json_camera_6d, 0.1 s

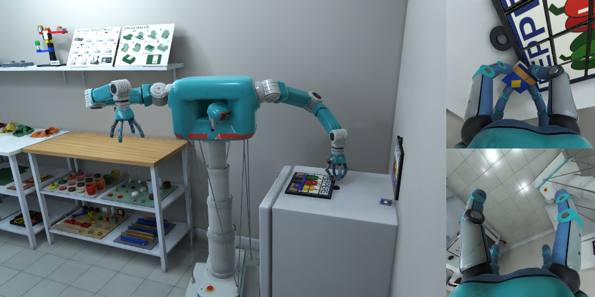R -432 -59 1567, 4 95 31, 99 0 -15, 126, tips 0 -73 123, 72 0 123, 0 72 123, -72 0 123. L 579 142 1785, 4 95 30, -100 4 0, 40, tips 0 25 123, 27 0 122, 0 -28 123, -27 0 123. Base. Camera 756, -4 -95 -31
{"right": {"position": [-0.432, -0.059, 1.567], "rotation": [0.140, -0.316, 0.938, 0.989, 0.003, -0.146], "gripper": 0.126, "thumb": [0.000, -0.073, 0.123], "index": [0.072, 0.000, 0.123], "middle": [0.000, 0.072, 0.123], "ring": [-0.072, 0.000, 0.123]}, "left": {"position": [0.579, 0.142, 1.785], "rotation": [0.012, 0.303, -0.953, -0.999, 0.045, 0.002], "gripper": 0.040, "thumb": [0.000, 0.025, 0.123], "index": [0.027, 0.000, 0.122], "middle": [0.000, -0.028, 0.123], "ring": [-0.027, 0.000, 0.123]}, "base": [0.000, 0.000, 0.000]}

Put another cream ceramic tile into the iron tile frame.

{"right": {"position": [-0.432, -0.059, 1.567], "rotation": [0.140, -0.316, 0.938, 0.989, 0.004, -0.146], "gripper": 0.126, "thumb": [0.000, -0.073, 0.123], "index": [0.072, 0.000, 0.123], "middle": [0.000, 0.072, 0.123], "ring": [-0.072, 0.000, 0.123]}, "left": {"position": [0.558, 0.141, 1.785], "rotation": [-0.023, 0.305, -0.952, -0.999, 0.034, 0.035], "gripper": 0.025, "thumb": [0.000, 0.013, 0.118], "index": [0.012, 0.000, 0.116], "middle": [0.000, -0.010, 0.116], "ring": [-0.010, 0.000, 0.116]}, "base": [0.000, 0.000, 0.000]}
